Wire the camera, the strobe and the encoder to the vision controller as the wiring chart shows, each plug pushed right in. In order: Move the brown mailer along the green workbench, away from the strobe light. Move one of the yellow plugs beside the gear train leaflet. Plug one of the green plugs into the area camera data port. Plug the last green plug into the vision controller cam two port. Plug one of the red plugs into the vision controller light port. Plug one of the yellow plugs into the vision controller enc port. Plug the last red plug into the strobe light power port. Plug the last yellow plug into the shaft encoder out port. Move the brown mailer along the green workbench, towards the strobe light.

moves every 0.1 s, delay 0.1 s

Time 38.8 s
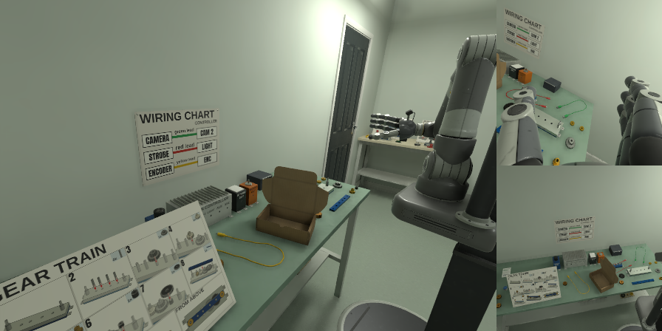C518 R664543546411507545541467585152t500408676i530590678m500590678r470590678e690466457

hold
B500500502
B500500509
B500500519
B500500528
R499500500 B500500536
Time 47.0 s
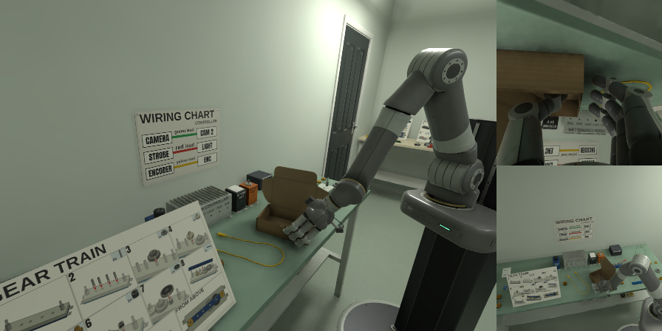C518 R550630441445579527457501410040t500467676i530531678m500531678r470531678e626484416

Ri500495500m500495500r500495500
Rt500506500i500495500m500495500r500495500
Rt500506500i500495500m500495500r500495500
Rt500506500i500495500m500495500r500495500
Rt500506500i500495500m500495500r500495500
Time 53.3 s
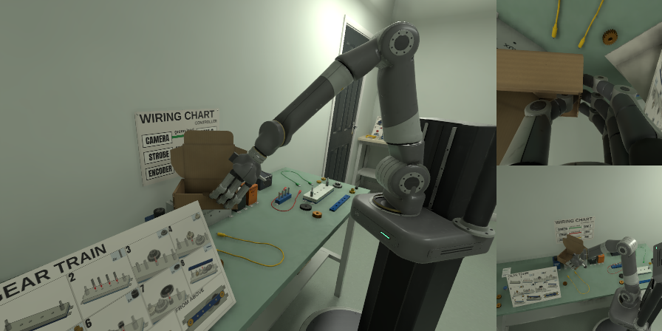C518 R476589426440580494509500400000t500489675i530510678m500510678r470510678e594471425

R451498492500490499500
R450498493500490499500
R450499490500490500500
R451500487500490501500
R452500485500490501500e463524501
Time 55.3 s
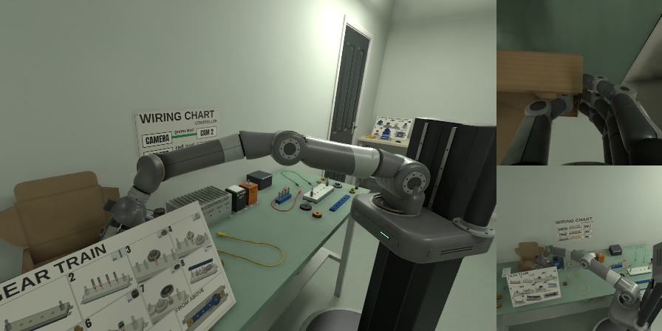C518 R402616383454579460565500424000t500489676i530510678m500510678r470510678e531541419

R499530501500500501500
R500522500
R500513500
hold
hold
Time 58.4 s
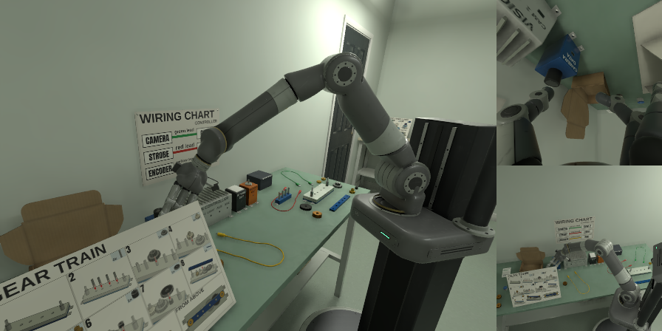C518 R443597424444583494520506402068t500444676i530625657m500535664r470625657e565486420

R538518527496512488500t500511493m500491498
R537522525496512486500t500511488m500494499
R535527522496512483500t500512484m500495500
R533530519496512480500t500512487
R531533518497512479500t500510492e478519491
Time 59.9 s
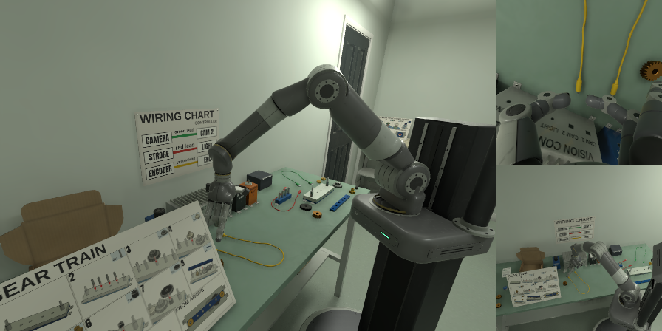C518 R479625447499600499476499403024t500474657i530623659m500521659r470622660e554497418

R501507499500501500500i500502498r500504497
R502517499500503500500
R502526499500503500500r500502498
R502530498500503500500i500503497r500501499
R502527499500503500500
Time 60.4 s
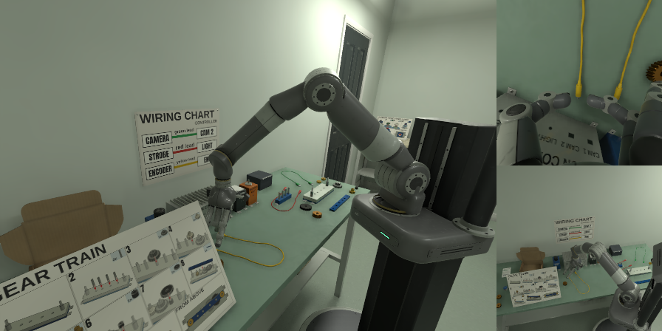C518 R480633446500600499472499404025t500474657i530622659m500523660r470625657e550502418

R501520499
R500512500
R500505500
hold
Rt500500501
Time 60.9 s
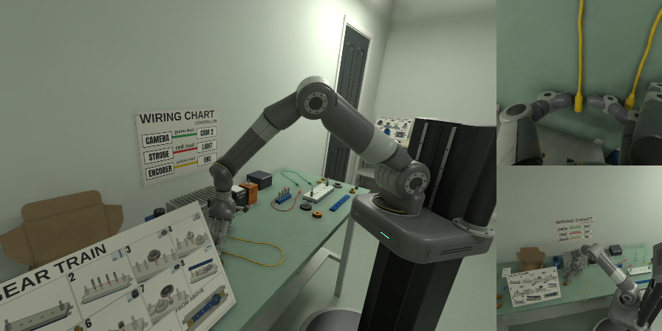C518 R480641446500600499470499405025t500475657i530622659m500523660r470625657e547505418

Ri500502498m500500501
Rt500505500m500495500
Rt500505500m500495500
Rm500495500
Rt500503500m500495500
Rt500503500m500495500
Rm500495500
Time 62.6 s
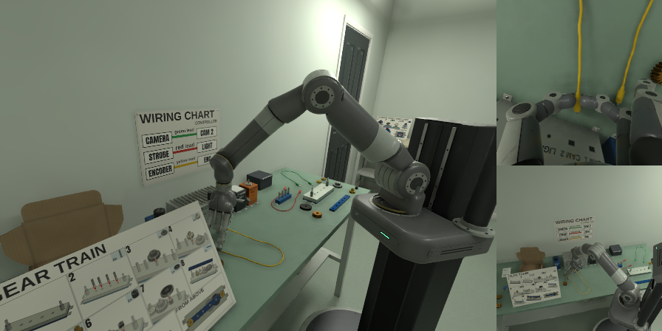C518 R480631446499600499470499405005t500483657i530607671m500511659r470613666e552499417

Rr500492505
Rr500493504
Rr500493504
R500492499
R501480498r500495502
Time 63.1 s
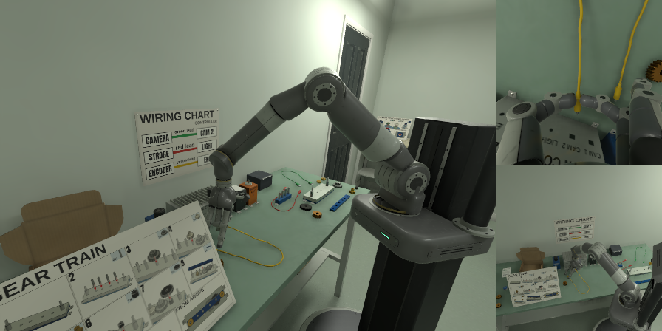C518 R481630446500600499470499405005t500483657i530603673m500511659r470602673e553499417

R506467494500503500500
R512459487500506500500i500505497r500497501
R515454482500507499500r500496502
R517454479500508499500
R518454479500509499500
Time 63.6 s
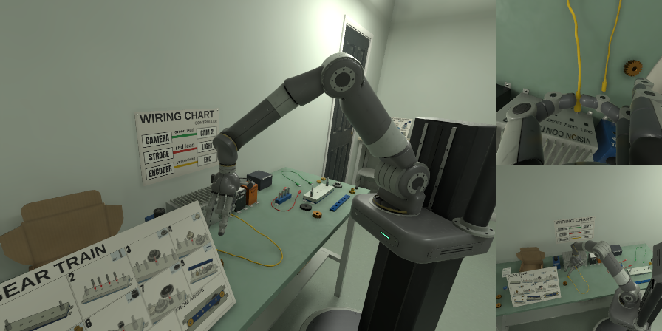C518 R486609440499600499462499407005t500483657i530606671m500511659r470596676e567486412

R518454480500509499500e533478489
R517454480500508499500
R517455479500508499500
R517454479500509499500
R518454480500509498500
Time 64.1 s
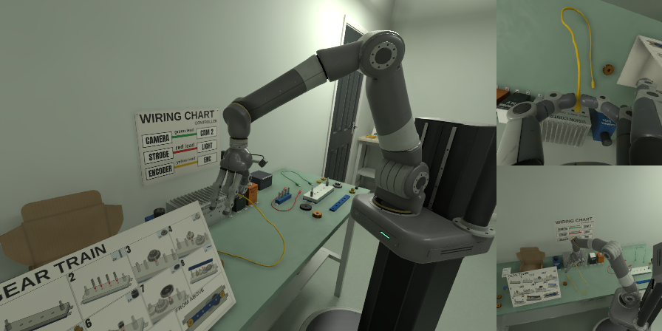C518 R495584429498600499448499415004t500483657i530608670m500511659r470594677e587474410

R517454479500508498500
R517454479500508499500
R517454480500509499500
R517454480500509499500
R517454479500508498500
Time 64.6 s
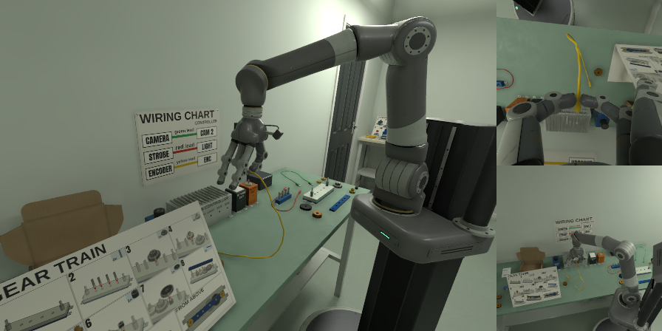C518 R505558418498600500434499424004t500483657i530608670m500511659r470594677e604468415

R517454479500508498500
R517454479500509499500
R517453479500509499500
R517453479500508499500
R517454479500508499500
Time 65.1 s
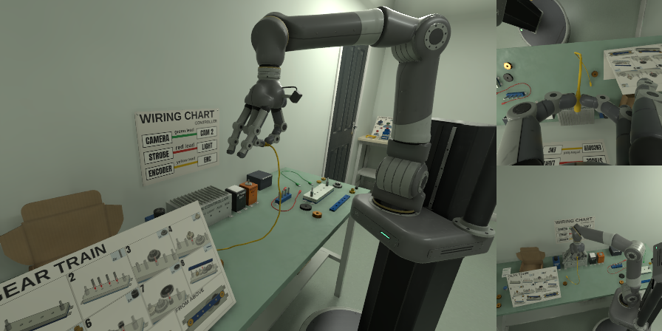C518 R515533407499600500423499436004t500483657i530608670m500511659r470594677e615466420

R521456482500511499500
R526460487500515499500
R528481502499517499500
R525511520499516499500
R518532530500514499500
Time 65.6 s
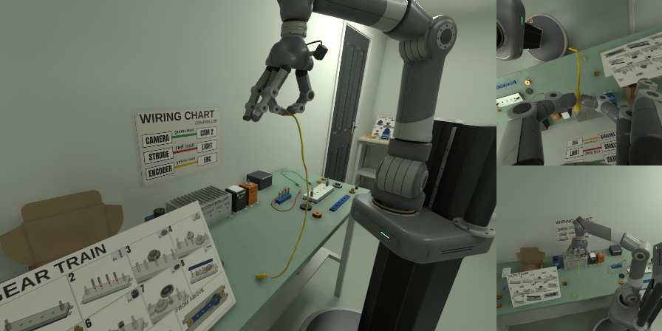C518 R528516403498600499410498457004t500483657i530608670m500511659r470594677e625466428

R513539532500511499500
R511541531500509499500e515503516
R510541531500508499500
R509541531500508500500
R509541531500508500500
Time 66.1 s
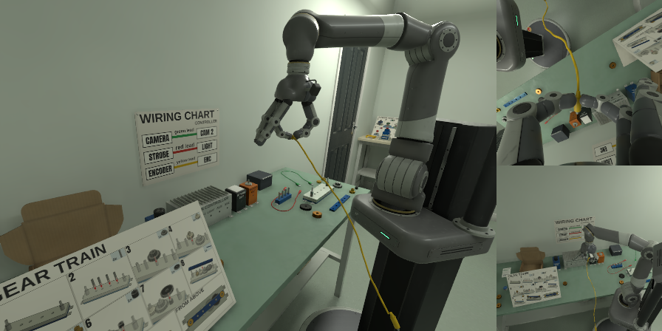C518 R535538420500600499403500476004t500483657i530608670m500511659r470594677e633467435

R510541531500508500500
R510541532501508501500
R510541532501508501500
R510540531500509500500
R510541531500509500500
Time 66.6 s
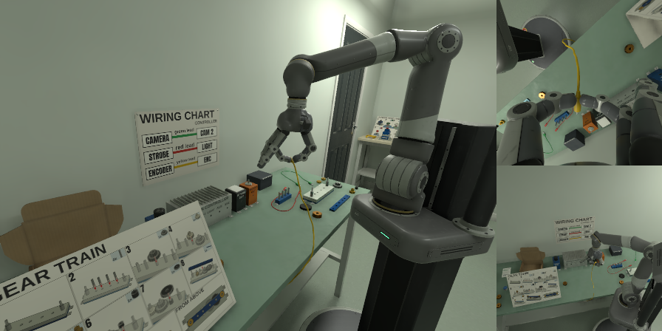C518 R539559436500600500401500490004t500483657i530608670m500511659r470594677e635467436

R510541531501508501500
R511541531501508501500
R512540530500508501500
R513541530500508501500
R514541530501509500500
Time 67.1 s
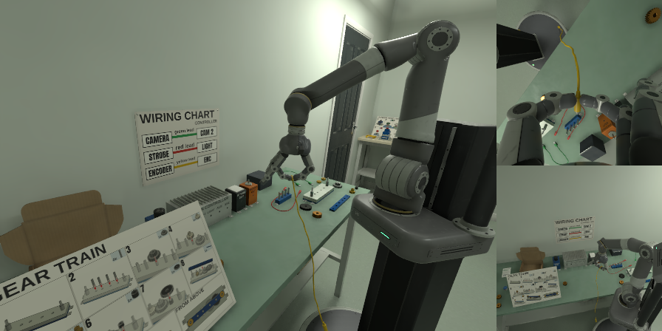C518 R545585455500600499400500508004t500483657i530608670m500511659r470594677e627466431

R516540529501509500500
R516540529501508501500
R517540529501508501500
R518541529501508501500e445510488
R518540528501508501500
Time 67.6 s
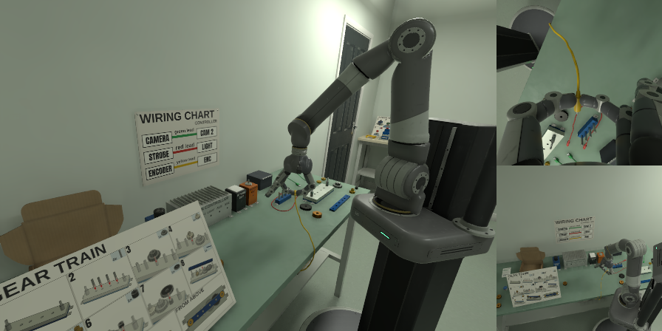C518 R554607471500600500403500524004t500484657i530608670m500511659r470594677e602469423

R518538527501508500500
R517537526500507500500e456518518
R516537524500507501500e461519526
R513535519501506501500e470518529
R508530512501503501500e479516526
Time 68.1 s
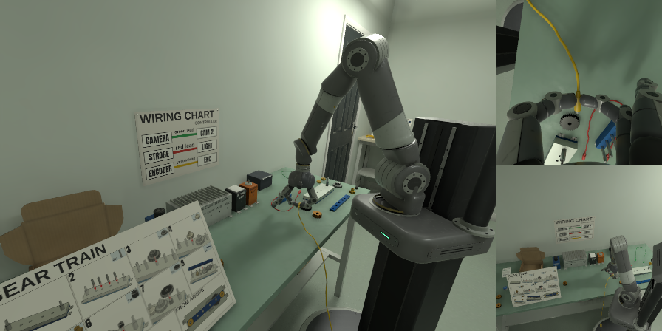C518 R563629485500600500407500538004t500484657i530608670m500511660r470594677e577479433

R503525505500501501500
R500522501
R500516500
R500511499t500512493m500480488
R498508500498500498500
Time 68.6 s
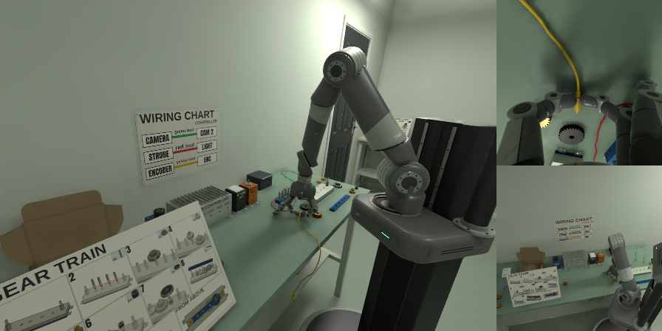C518 R565639487497600502408496539004t500484657i530608670m500511660r470599674e575482442

hold
hold
hold
hold
hold
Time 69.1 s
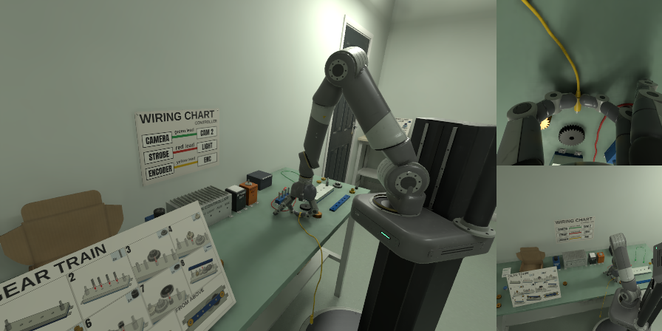C518 R565639487496600504408495539004t500484657i530608670m500511660r470598675e575482442

hold
hold
hold
hold
hold
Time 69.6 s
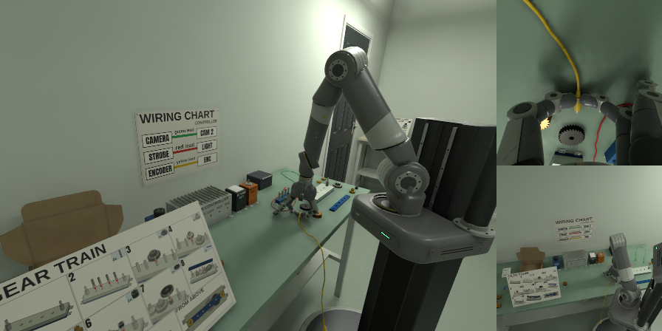C518 R565639487496600503408495539004t500484657i530608670m500511660r470598675e575482442

hold
hold
hold
hold
hold
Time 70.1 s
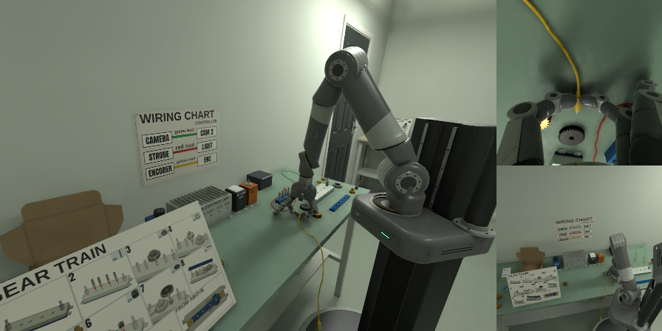C518 R565639487496600503408495539004t500484657i530608670m500511660r470598675e575482442

hold
hold
hold
hold
hold
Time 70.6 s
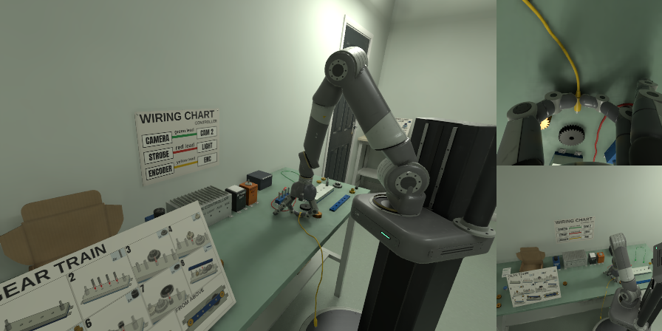C518 R565639487496600503408495539004t500484657i530608670m500511660r470598675e575482442

hold
hold
hold
hold
hold
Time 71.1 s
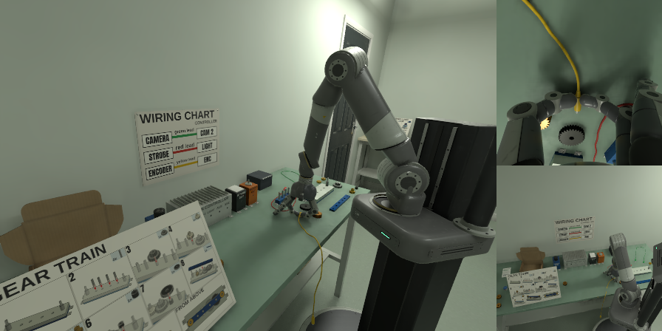C518 R565639487496600503408495539004t500484657i530608670m500511660r470598675e575482442

hold
hold
hold
hold
hold
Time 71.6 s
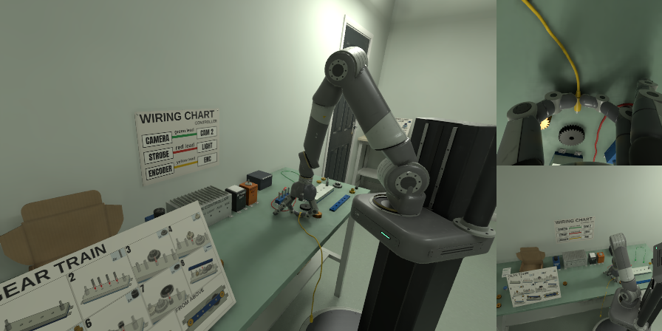C518 R565639487496600503408495539004t500484657i530608670m500511660r470598675e575482442

hold
hold
hold
hold
hold
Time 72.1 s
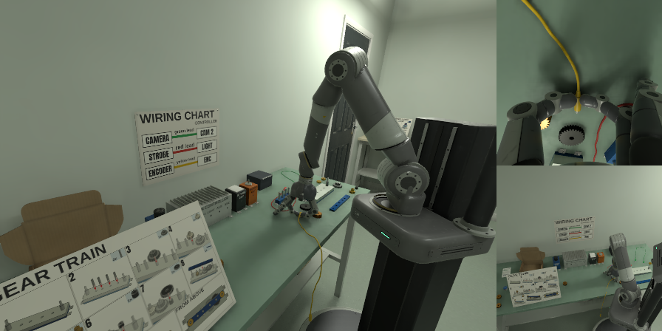C518 R565639487496600503408495539004t500484657i530608670m500511660r470598675e575482442

hold
hold
hold
hold
hold
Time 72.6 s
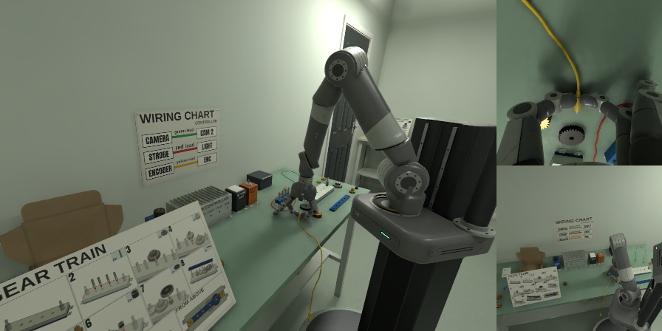C518 R565639487496600503408495539004t500484657i530608670m500511660r470598675e575482442

hold
hold
hold
hold
hold
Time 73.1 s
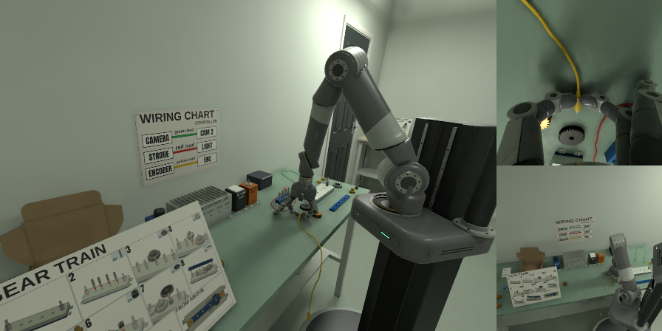C518 R565639487496600503408495539004t500484657i530608670m500511660r470598675e575482442

hold
hold
hold
R498504500
R498494500
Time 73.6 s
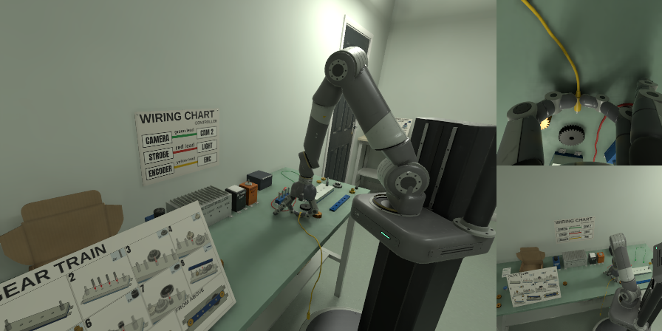C518 R565639487496600503408495539004t500484657i530608670m500511660r470598675e575482442

R498481500
R498465500497497497500
R498454501499493499500
R495450502500488500500
R492449504500484500500
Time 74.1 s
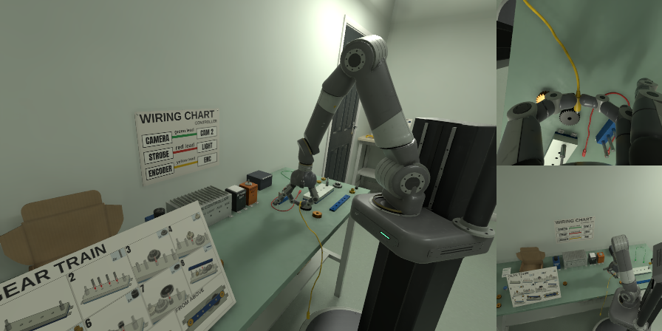C518 R564620488497600501405497530004t500484657i530608670m500511660r470595677e589473430

R491449505500482500500
R492449504501482501500
R492449504501481501500
R492449505501481500500
R491449505501481500500
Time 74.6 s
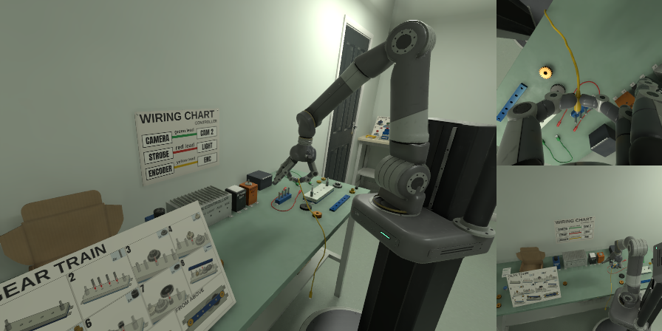C518 R559592491494600502400495495004t500484657i530608670m500511660r470594677e618466429

R491449504502481501500
R492449504502481501500
R492449504501481501500e528503507
R491449504501481501500e522503507
R492448505502481501500e513501502
